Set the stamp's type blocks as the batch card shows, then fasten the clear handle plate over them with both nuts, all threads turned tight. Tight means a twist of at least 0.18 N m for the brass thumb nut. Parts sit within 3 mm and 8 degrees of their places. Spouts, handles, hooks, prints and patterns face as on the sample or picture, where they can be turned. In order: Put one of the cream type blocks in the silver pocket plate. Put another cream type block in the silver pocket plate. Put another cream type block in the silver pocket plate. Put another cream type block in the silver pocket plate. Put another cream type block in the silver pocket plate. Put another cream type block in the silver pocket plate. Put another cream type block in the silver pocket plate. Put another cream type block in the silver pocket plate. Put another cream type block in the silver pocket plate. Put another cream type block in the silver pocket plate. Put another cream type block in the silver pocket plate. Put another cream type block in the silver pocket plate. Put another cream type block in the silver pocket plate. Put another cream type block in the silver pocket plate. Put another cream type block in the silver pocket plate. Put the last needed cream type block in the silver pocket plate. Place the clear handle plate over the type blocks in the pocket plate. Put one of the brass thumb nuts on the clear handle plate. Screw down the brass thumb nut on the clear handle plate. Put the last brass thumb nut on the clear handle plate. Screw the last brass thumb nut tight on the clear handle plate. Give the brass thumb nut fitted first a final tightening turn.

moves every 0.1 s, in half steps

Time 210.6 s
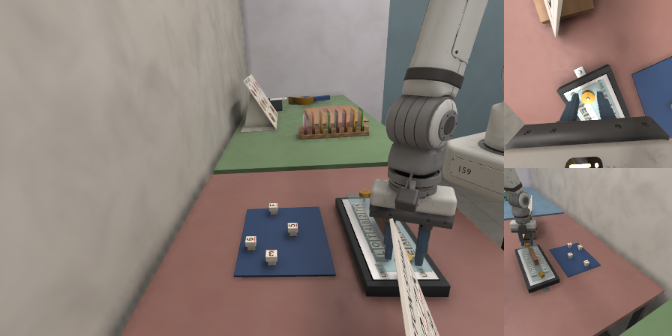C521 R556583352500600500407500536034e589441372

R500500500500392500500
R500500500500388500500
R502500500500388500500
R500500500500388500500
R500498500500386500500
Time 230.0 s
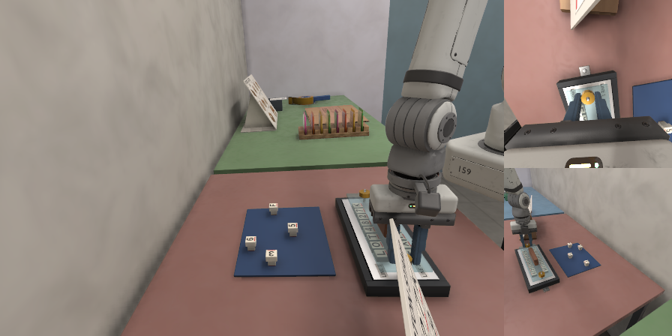C521 R556584352500600500404500529025e589441371

R500498500500584500508
R500498500500554500500
R500498500500526500500
R500500500
hold
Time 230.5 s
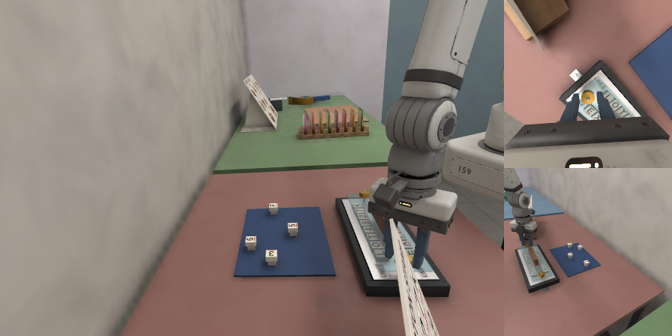C521 R556584352500600500427500568033e589441372

hold
hold
hold
R500500500500484500500
R500500500500462500500
R500500500500430500500
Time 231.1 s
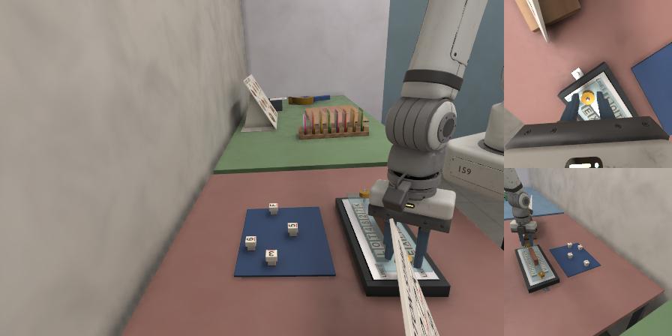C521 R556584352500600500415500552033e589441371

R500500500500404500500
R500500500500390500500
R500498500500388500500
R502498500500388500500
R502500500500388500500
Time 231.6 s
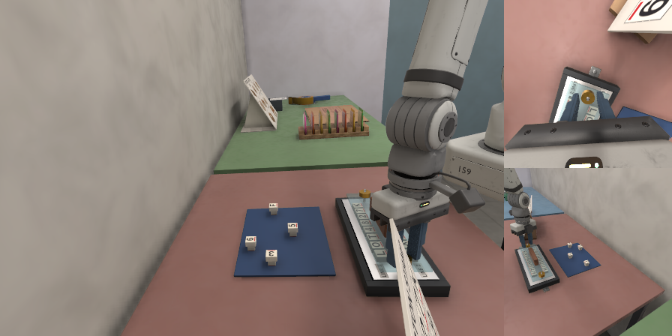C521 R556584352500600500410500455033e589441371

R500500500500388500500
R500500500500388500500
R500500500500388500500
R500500500500388500500
R500500500500388500500
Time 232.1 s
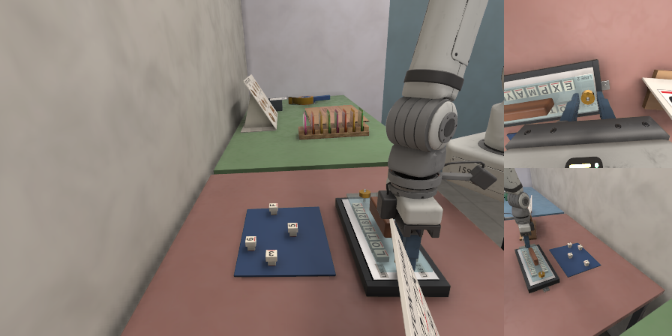C521 R556584351500600500493500400033e589441371

R500500500500388500500
R500500500500386500500
R500498500500386500500
R500498500500388500500
R500500502500388500500
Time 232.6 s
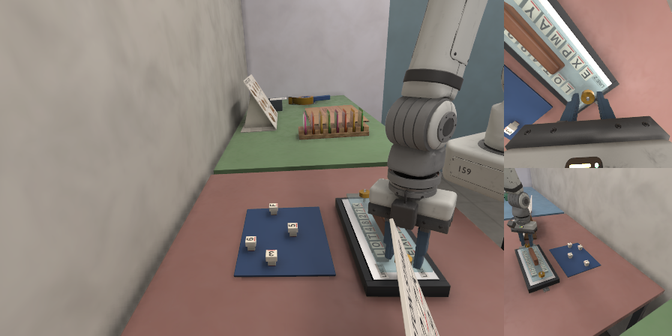C521 R556584351500600500583500444033e589441372

R500500502500388500500
R500500500500388502500
R500500500500388502500
R502500500502388500500
R500500500502388500500
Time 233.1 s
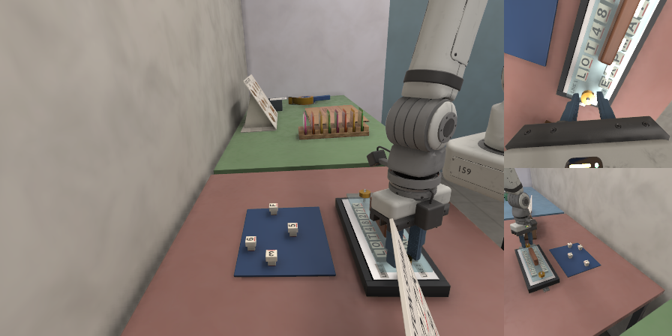C521 R556584352500600500590500543033e589441372

R500498500500388500500
R500498500500388500500
R500500500500388500500
R500500500500388500500
R500500500500392500467
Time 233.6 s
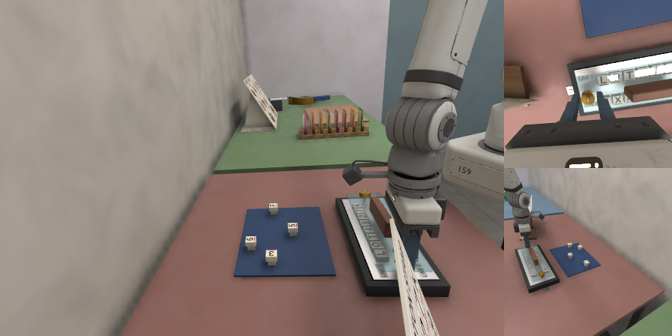C521 R556584352500600500508500600033e589441371

R500500500500416500500
R500500500500446500500
R500500500500474500500
R500500500500496500500
R500500500500516500500
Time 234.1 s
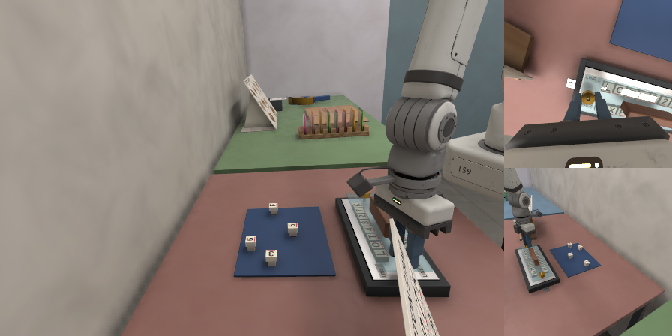C521 R556584352500600500476500597025e589441371

R500500500500536500500
R500500500500568500500
R500500500500598500500
R500500500500610500500
R500500500500612500500
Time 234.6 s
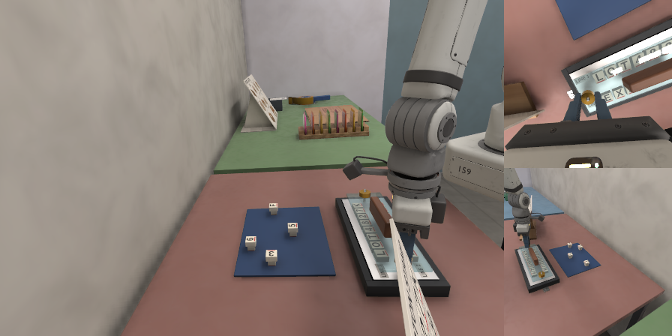C521 R556584352500600500550500586025e589441371

R500500500500612500500
R500500500500612500500
R500500500500614500500
R500500500500614500500
R500500500500612500500
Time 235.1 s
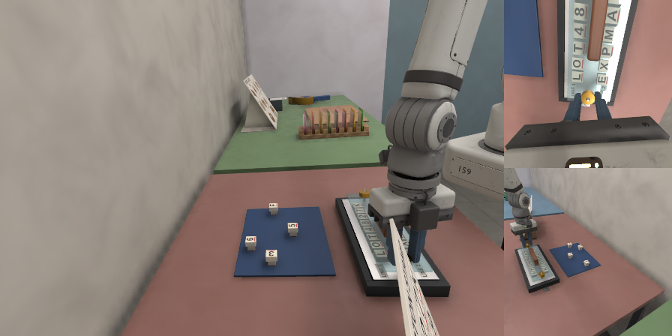C521 R556584352500600500600500499025e589441371

R500500500500612500500
R500500500500612500500
R500500500500612500500
R500500500500612500500
R500500500500614500500
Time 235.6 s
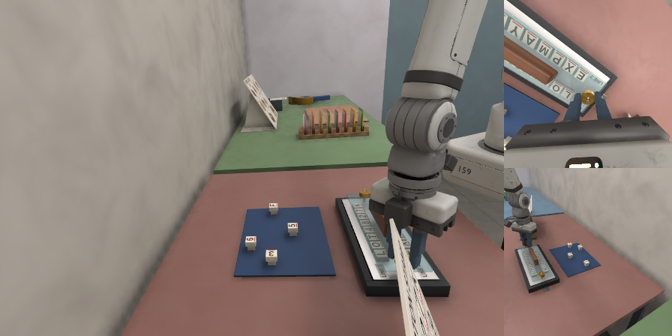C521 R556584352500600500550500413025e589441371

R500500500500614500500
R500500500500612500500
R500500500500612500500
R500500500500612500500
R500500500500612500500
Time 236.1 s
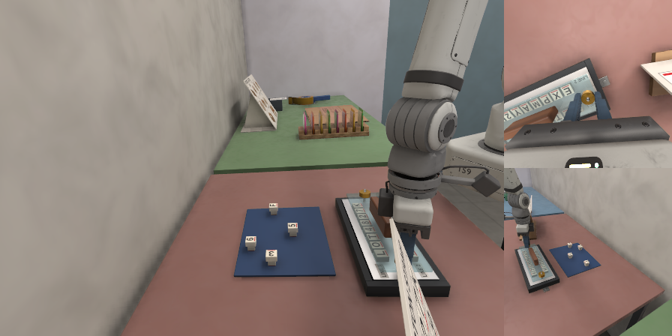C521 R556584352500600500450500413025e589441371

R500500500500612500500
R500500500500614500500
R500500500500614500500
R500500500500612500500
R500500500500612500500
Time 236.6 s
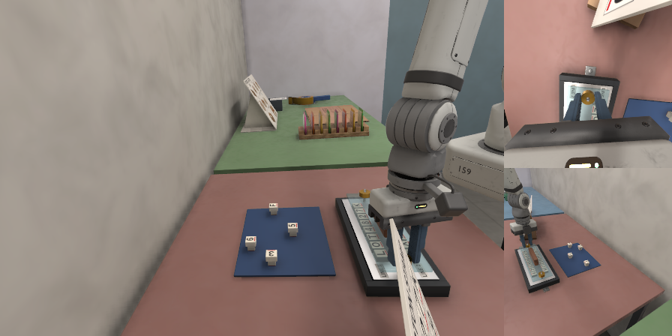C521 R556584351500600500400500499025e589441371

R500498500500612500500
R500498500500608500510
R500498500500584500508
R500498500500554500500
R500500500500526500500
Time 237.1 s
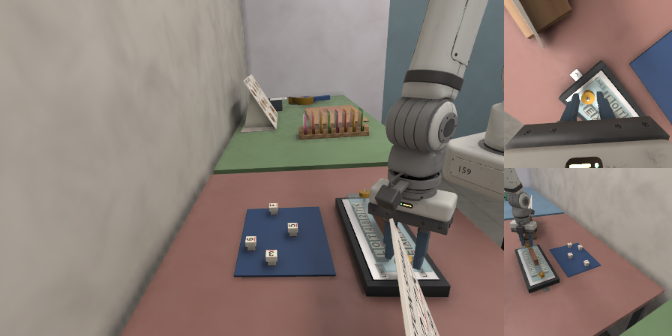C521 R556584351500600500426500568033e589441371

hold
hold
hold
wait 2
R500498500500484500500
R502498500500462500500
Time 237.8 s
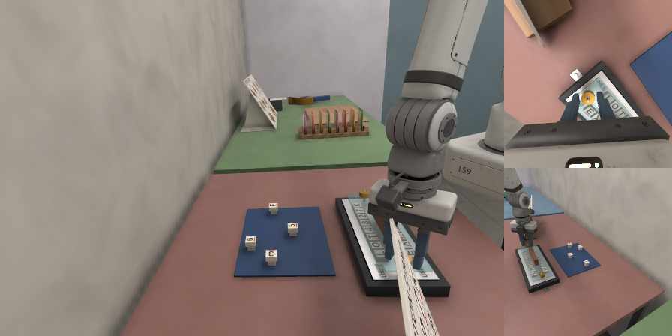C521 R556584351500600500422500562033e589441371

R502500500500430500500
R500500500500402500500
R500500500500390500500
R500500500500388500500
R500500500500388500500
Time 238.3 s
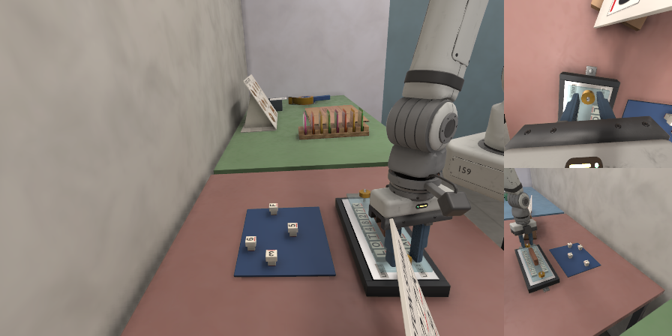C521 R556584351500600500403500475033e589441371

R500500500500388500500
R500500500500388500500
R500500502500388500500
R500500502500388500500
R500498500500388500500
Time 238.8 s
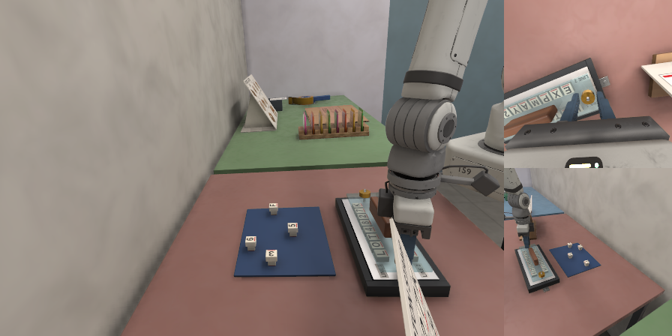C521 R556584352500600500462500407033e589441371

R500498500500386500500
R500500500500386500500
R500500500500388500500
R500500500500388500500
R502500500500388500500
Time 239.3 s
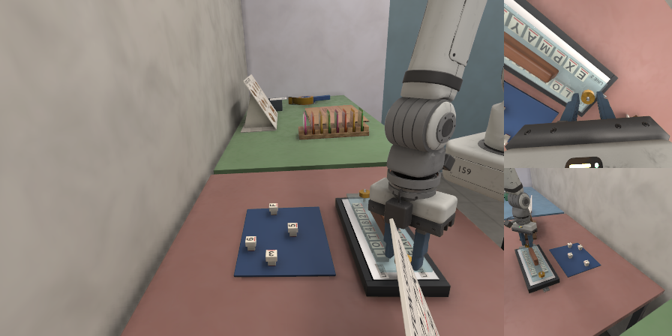C521 R556584352500600499569499428033e589441372

R502500500502388500500
R500500500501386502500
R500498500500386502500
R500498500500388500500
R500500500500388500500
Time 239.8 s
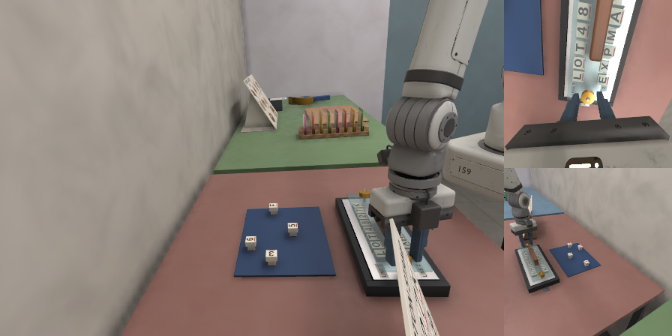C521 R556584352500600500597500524033e589441372

R500500500500388500500
R500500500500388500500
R500500500500388500500
R500500500500388500500
R500500500500388502500
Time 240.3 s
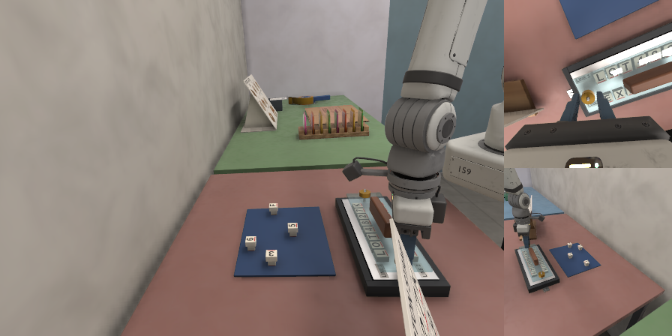C521 R556584351500600500528500596033e589441371

R500500500500392502467
R500498500502416500500
R500498500502446500500
R500500500500474500500
R500500500498496500500
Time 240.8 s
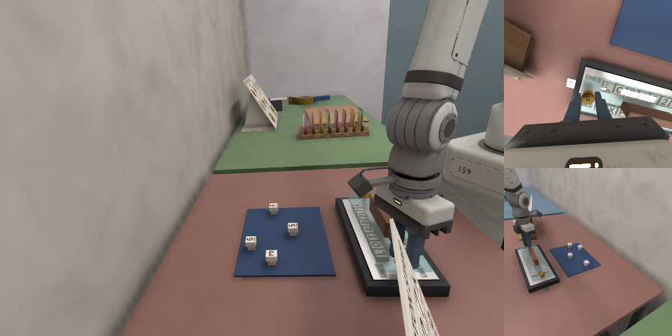C521 R556584352500600500474500596025e589441371

R500500500500516500500
R500500500500536500500
R500500500500568500500
R500500500500596500500
R500500500500610500500
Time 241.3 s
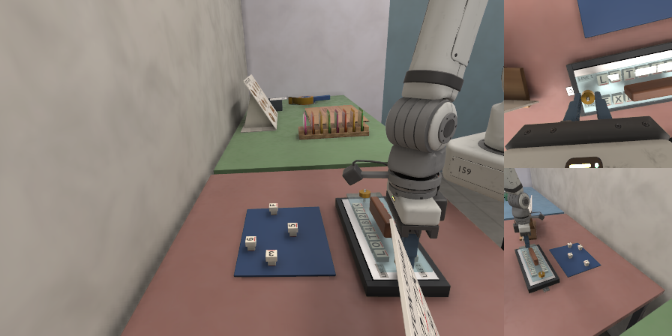C521 R556584352500600500521500598025e589441371

R500500500500612500500
R500500500500612500500
R500500500500612500500
R500500500500612500500
R500500500500610500500
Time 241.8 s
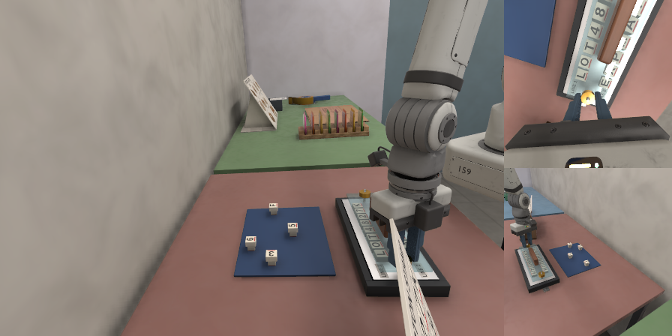C521 R556584352500600500598500522025e589441371

R500500500500610500500
R500500500500612500500
R500500500500612500500
R500500500500612500500
R500500500500612500500
